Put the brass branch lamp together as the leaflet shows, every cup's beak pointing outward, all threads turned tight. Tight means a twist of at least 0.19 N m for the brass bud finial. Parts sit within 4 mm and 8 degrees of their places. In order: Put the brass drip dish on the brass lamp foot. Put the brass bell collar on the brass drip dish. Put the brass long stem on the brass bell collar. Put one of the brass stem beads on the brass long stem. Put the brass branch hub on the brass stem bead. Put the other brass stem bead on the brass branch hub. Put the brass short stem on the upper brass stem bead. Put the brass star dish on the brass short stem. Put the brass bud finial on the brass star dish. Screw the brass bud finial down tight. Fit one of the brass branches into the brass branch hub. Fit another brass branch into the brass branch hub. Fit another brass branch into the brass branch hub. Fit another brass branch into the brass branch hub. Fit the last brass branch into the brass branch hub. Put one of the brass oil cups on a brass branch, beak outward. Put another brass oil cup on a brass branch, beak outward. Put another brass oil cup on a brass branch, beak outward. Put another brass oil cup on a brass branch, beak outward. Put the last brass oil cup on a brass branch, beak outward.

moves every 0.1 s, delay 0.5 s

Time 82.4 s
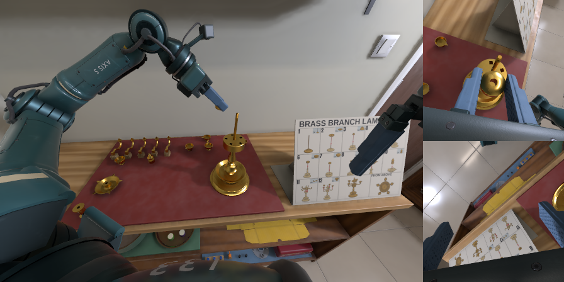C537 R564538278501600500410500543110e614496224 L507537342568572514520500402030e405534322 E526537

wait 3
L509501501
L517502502
L521503503
L521503503500500499500
L517504502
L511505501
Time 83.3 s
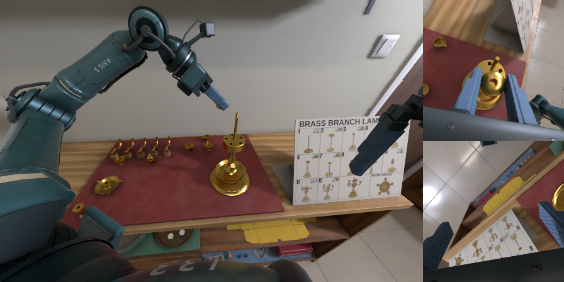C537 R564538278501600500410500543110e614496224 L507537342568572514520500402030e405534322 E526537

L505505501
L502505500
L500504500
L499504500
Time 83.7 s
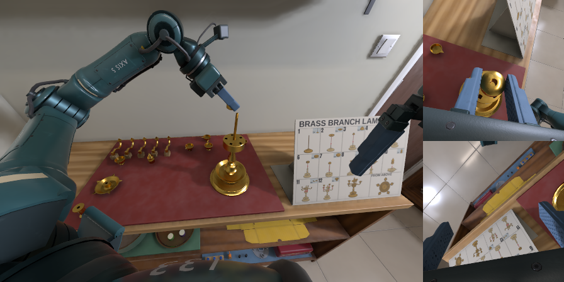C537 R564538278501600500410500543110e614496224 L516538343568572514520500402030e412534326 E526537

L500504500
L500504500
L500503500
hold
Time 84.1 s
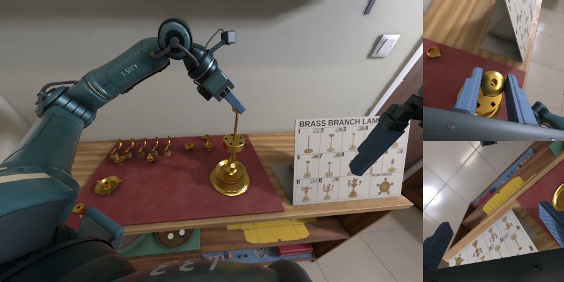C537 R564538278501600500410500543110e614496224 L519540343568572514520500402030e414535327 E526537

hold
L501504500
L502509500
L501509500
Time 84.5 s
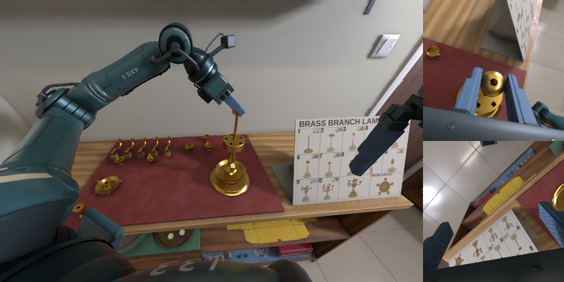C537 R564538278501600500410500543110e614496224 L519542344568572514520500402030e414536327 E526537

L500506500
L497504499
L496505499
L498502500
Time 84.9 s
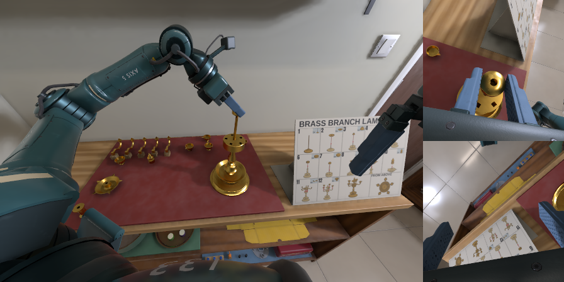C537 R564538278501600500410500543110e614496224 L519544344568572514520500402030e414536327 E526537

L500500500
hold
hold
hold
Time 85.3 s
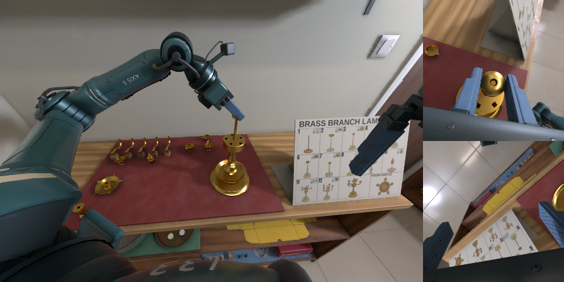C537 R564538278501600501410500543110e614496224 L519546343569571514520500402030e412537327 E526537

hold
hold
L499499500
hold
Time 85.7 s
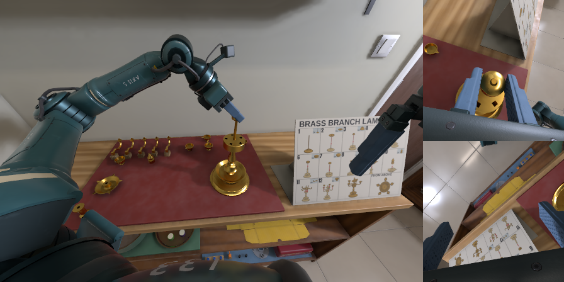C537 R564538278501600500410500543110e614496224 L519546343568572514520500402030e413537327 E526537

L499499500
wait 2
L499514500
L499529500
L499538500500501500500
L499538499
L499528499e496507497
L499516499e497502498
L499506500
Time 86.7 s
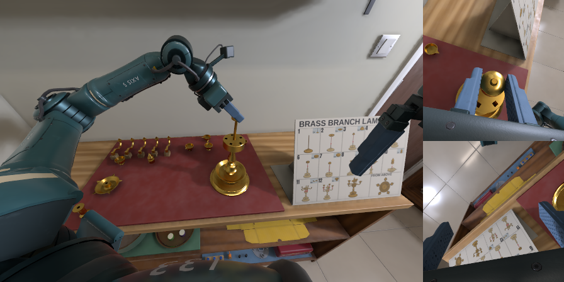C537 R564538278501600500410500543110e614496224 L519550344568572514520500402030e411540326 E526537

hold
hold
hold
L499501500500500501517
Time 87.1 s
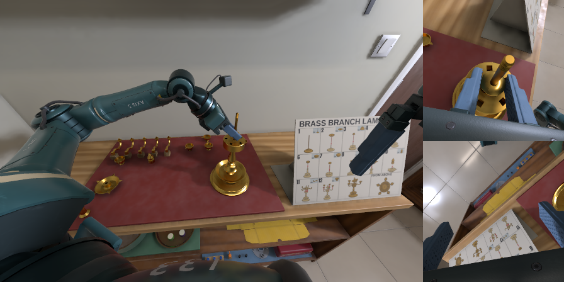C537 R564537278501600500410500543110e614496224 L519563344569571514519500402030e409543324 E526537

hold
L500500500
hold
hold
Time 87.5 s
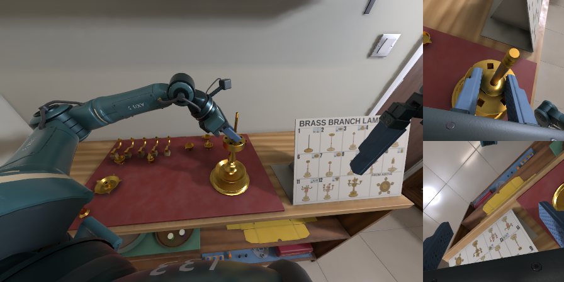C537 R564537278501600500410500543110e614496224 L519564344569571514519500402030e408543324 E526537

hold
L494496499
L487491497
L483488496
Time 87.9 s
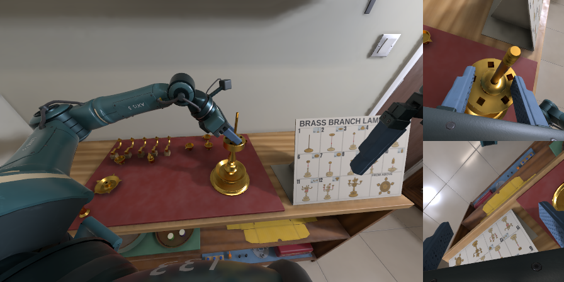C537 R564537278501600500410500543110e614496224 L519564344568572514519500402047e409543324 E526537

L480488496
L477488495500502499500
L473489494500504498504
L463494491500506497500
L454501488499507496500
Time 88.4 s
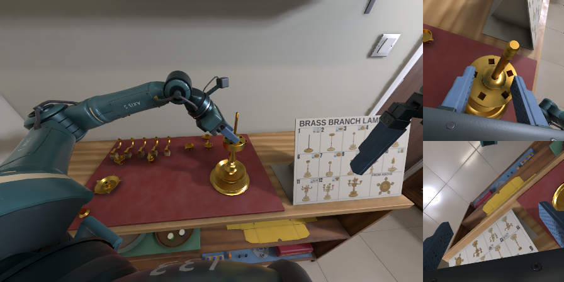C537 R564537278501600500410500543110e614496224 L515562343568572514519500402047e405542322 E526537

L450507485500508496500
L451512485500507496500
L452515485500506496500
L452517485499506497500
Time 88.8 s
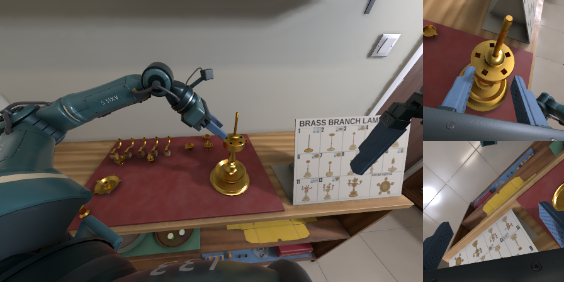C537 R564537278501600500410500543110e614496224 L506557341570571512516501401047e397541316 E526537

L451519485499505498500
L451520486500505498500
L452520485500505498500e494497458
L452520485500505498500e497501464
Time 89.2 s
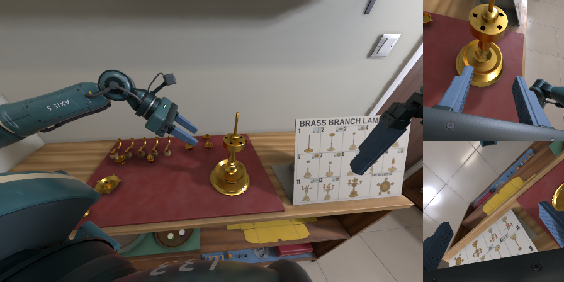C537 R564537278501600500410500543110e614496224 L484560335575566505506500400051e380539294 E526537

L452520486500505499500e499501470
L452520486500505499500
L452521485500505500500
L452521485500504500500
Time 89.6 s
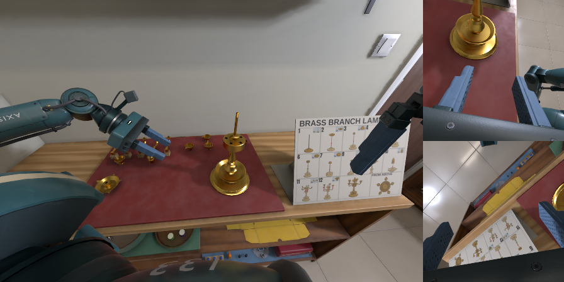C537 R564537278500600500410500543110e614496224 L460569328578563498497500400051e372534265 E526537

L451521486499504500500
L451521486499505500500
L451521486500505500500
L451521486500504500500
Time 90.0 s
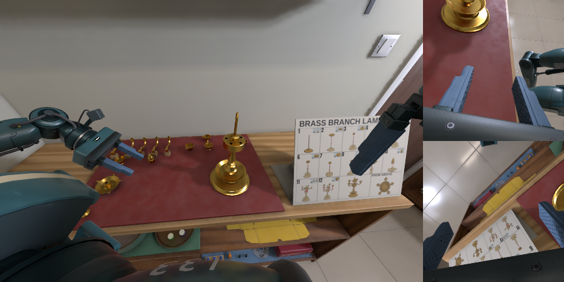C537 R564537278501600500410500543110e614496224 L441577322579561494491501400051e372534255 E526537

L452521486499504500500e499507503
L453521486499505500500
L462517489
L472512492499503501500
